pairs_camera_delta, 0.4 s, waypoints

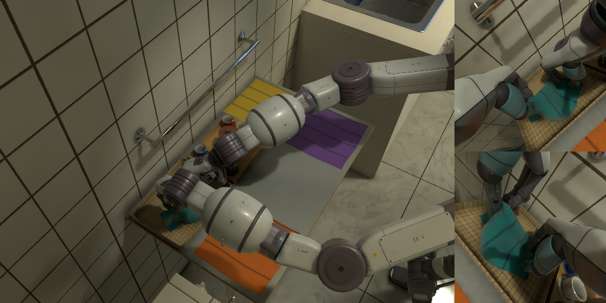R -103 125 1512, 2 62 78, -97 -18 18, 27, tips 23 36 153, 30 84 154, 6 83 154. L -165 174 1392, 7 67 74, 68 51 -53, 0, tips 22 -50 152, 30 -70 154, 6 -67 154. Base. Camera 1278, -2 -63 -78

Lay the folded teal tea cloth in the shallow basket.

R: position x=+4 y=-8 z=+12 rotation rx=+0.4 ry=+1.8 rz=+2.1 grip=+1 thumb thumb_x=-1 thumb_y=-2 thumb_z=+0 index index_x=+0 index_y=+0 index_z=+0 middle middle_x=+0 middle_y=+0 middle_z=+0 | L: position x=-12 y=+2 z=+16 rotation rx=-0.1 ry=-0.1 rz=+0.1 thumb thumb_x=+1 thumb_y=-10 thumb_z=-4 index index_x=+0 index_y=+7 index_z=-3 middle middle_x=+0 middle_y=+3 middle_z=-1 | base forward=+0 left=+0 turn_left=+0.0
